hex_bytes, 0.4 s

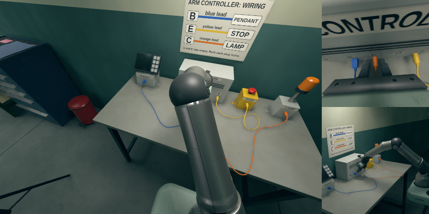R 263 560 634, 19 85 49, 94 0 -35, 30. Base. Camera 629, 0 74 68, 100 0 0

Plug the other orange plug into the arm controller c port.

7F48036B8800800800BA3800800800
